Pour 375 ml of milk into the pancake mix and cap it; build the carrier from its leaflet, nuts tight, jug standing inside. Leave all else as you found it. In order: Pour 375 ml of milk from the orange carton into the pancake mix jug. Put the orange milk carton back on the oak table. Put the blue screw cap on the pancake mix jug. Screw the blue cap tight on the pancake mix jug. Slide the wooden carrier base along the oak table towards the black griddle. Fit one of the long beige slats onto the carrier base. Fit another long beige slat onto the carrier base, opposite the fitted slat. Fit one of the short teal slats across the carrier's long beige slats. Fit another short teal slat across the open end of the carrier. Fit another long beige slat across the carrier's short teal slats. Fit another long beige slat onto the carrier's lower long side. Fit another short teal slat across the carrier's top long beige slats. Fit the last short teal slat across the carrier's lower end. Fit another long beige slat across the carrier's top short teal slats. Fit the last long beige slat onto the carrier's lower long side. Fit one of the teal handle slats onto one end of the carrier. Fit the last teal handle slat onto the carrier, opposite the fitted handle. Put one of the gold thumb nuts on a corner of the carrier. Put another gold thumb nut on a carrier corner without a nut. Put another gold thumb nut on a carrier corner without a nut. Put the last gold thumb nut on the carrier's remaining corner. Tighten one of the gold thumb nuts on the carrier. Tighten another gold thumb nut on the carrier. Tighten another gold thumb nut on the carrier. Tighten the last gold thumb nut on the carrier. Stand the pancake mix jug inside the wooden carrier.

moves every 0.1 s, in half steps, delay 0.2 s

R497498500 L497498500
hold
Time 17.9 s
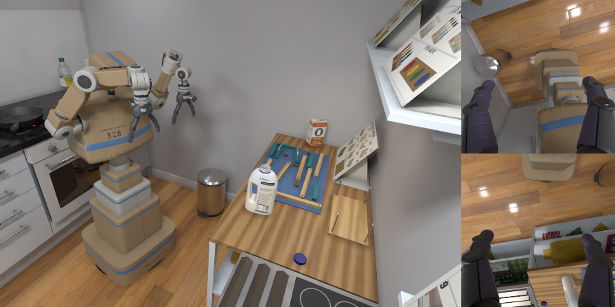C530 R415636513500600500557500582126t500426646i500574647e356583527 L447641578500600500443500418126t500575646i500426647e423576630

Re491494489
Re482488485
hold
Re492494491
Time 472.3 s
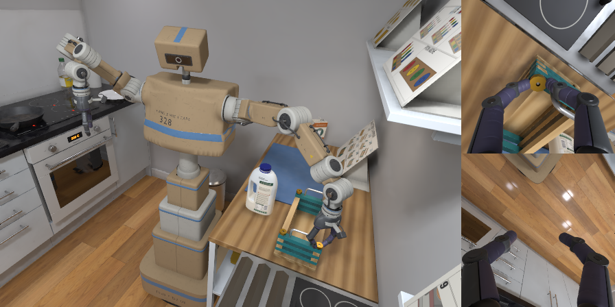C530 R361628501500600500534500406062t500460646i500539647e334557548 L593679412500600500405500470020t500518646i500482646e562585462

L497496503500388500500
L499496504500390500500
L497496503500388500500
L497496503500388500500t500501500i500499500
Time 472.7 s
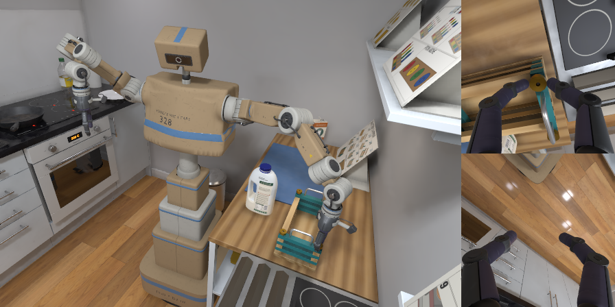C530 R361628501500600500534500406062t500460646i500539647e334557548 L593679412500600500450500414025t500521645i500479646e563586462

L497496503500398500500
L499496504500434500500
Lt500501500
hold
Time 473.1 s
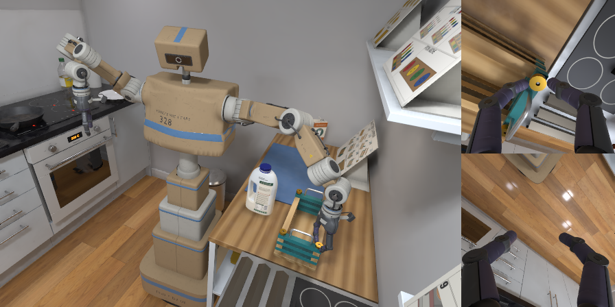C530 R361628501500600500534500406062t500460646i500539647e334557548 L593679412500600500522500402027t500521645i500478646e564588462

Lt500501501
Lt500497501i500504501
hold
L497496503t500495500i500504500
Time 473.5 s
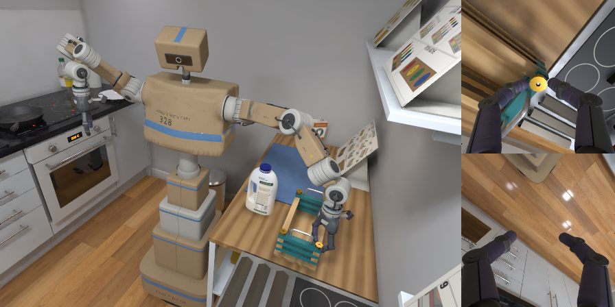C530 R361628501500600500534500406062t500460646i500539647e334557548 L593679412500600500527500404028t500522646i500478646e564589462

Lt500494500i500506500
Lt500494498i500509497
Lt500481491i500528487
L497496503500506500500t500470483i500542473
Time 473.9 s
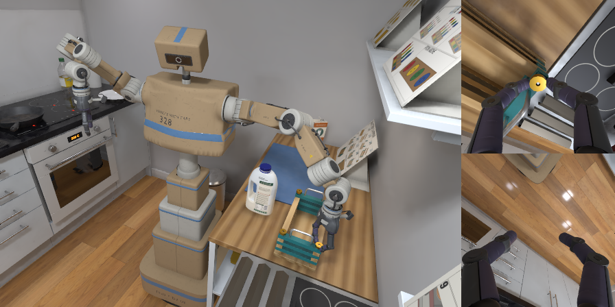C530 R361628501500600500534500406062t500460646i500539647e334557548 L593679412500600500526500404021t500519647i500481647e564589462

L497496503500532500500t500467480i500546468
L497496503498560499500t500467481i500546468
L497496503498576499500
L499494504500578500500
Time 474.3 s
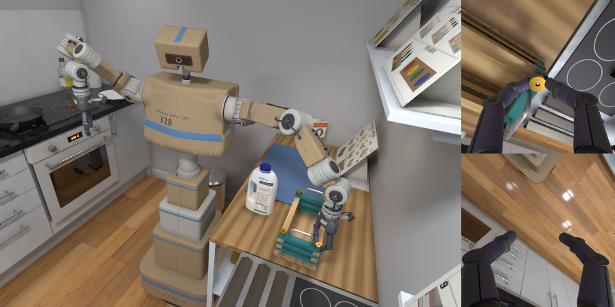C530 R361628501500600500534500406062t500460646i500539647e334557548 L593679412500600500512500401017t500516645i500483646e564589462

L499494504500578500500
L499496504500578500500
L499494504498576499500
L499494504500572500500
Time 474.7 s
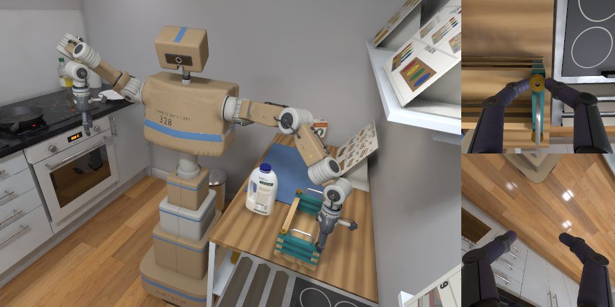C530 R361628501500600500534500406062t500460646i500539647e334557548 L593679412500600500458500409017t500516645i500483646e563587462

L499496504499546502500
hold
hold
hold
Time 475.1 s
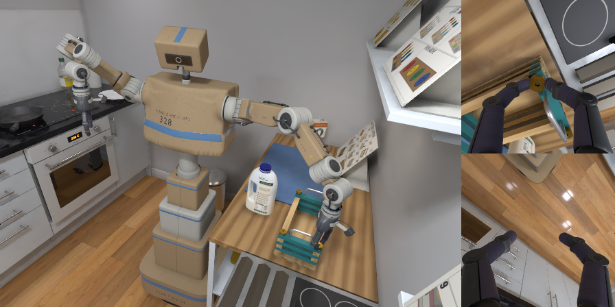C530 R361628501500600500534500406062t500460646i500539647e334557548 L593679412500600500425500434017t500516645i500483646e562585462

L499494504500526500500
L499494504500554500500
L499494504500566500500
L499494504498562499500
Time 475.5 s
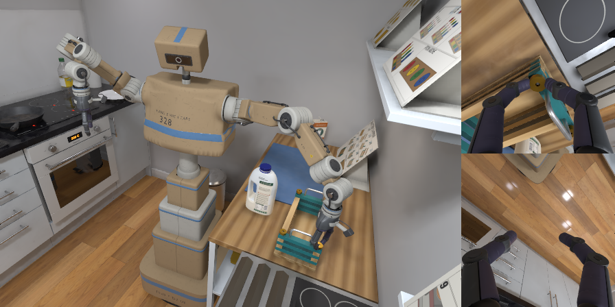C530 R361628501500600500534500406062t500460646i500539647e334557548 L593679412500600500418500443017t500517645i500483646e562585462

L500494503498540499500
L499494502500516500500
hold
hold
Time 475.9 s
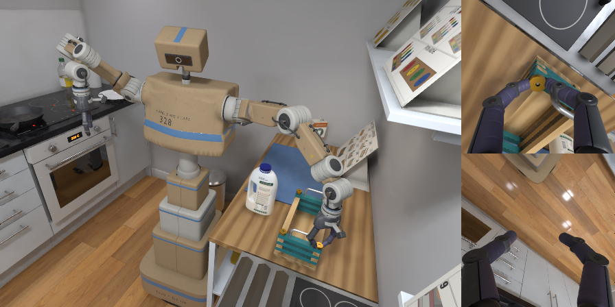C530 R361628501500600500534500406062t500460646i500539647e334557549 L593679412500600500403500474017t500517645i500483646e561585461

hold
hold
Lt500483493i500527488
L499492504498492499500t500501500i500501500
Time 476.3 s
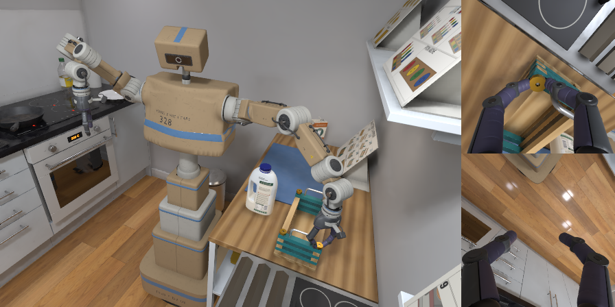C530 R361628501500600500534500406062t500460646i500539647e334557548 L593679412500600500403500475017t500516645i500483646e561585461

L499492504498452499500t500502500i500498500
L499494502500410500500t500504500i500496500
L497494503500390500500e512516505
L499496504500382500500
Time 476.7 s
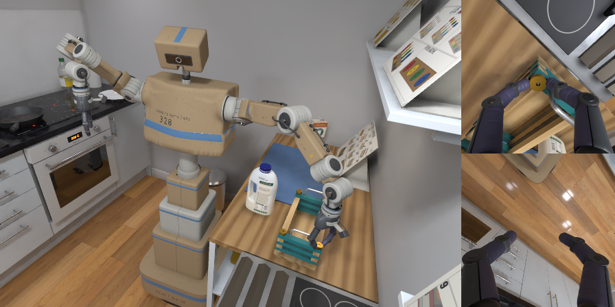C530 R361628501500600500534500406062t500460646i500539647e334557548 L593679412500600500411500454022t500520646i500481647e561584462

L498496506500382500500
L497496503500382500500i500499500
L497496503500382500500t500501500
L497496503500390500500
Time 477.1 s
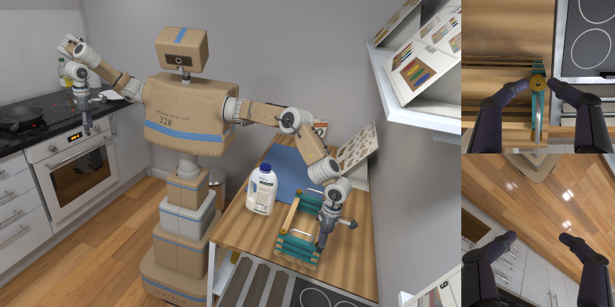C530 R361628501500600500534500406062t500460646i500539647e335557549 L593679412500600500476500403026t500522646i500479647e564587463

L499496504501430498500
hold
L497496503500496500500
hold
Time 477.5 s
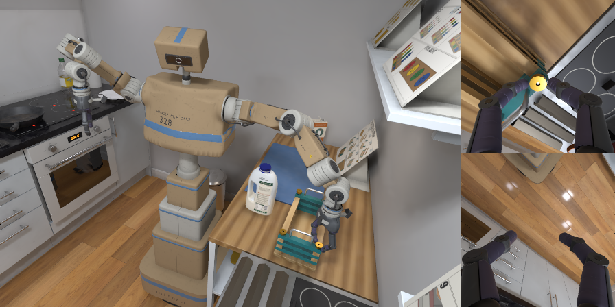C530 R361628501500600500534500406062t500460646i500539647e335557548 L593679412501600500538500407028t500522646i500478647e564590462

Lt500495500i500505500
hold
Li500505500
L497496503500502500500t500501500i500502500
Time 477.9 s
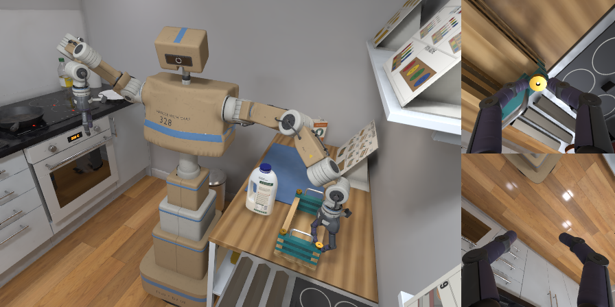C530 R361628501500600500534500406062t500460646i500539647e335557548 L593679412500600500538500408024t500520646i500480647e564590462

Lt500488495i500519492
Lt500475488i500536480
L497498503500504500500t500466480i500546468
L497496503500520500500t500467481i500544469
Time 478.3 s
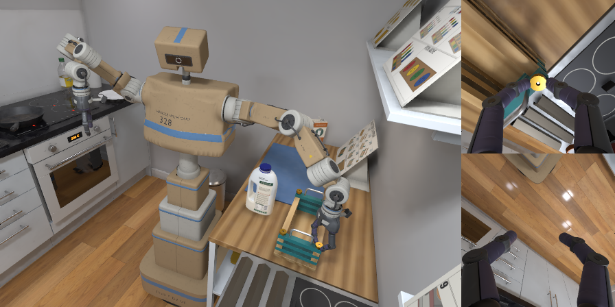C530 R361628501500600500534500406062t500460646i500539647e335557548 L593679412500600500537500407019t500518646i500483646e564590462

L497496503500536500500i500545470
L499496504500544500500
L499496504499544502500
L499496504499530502500
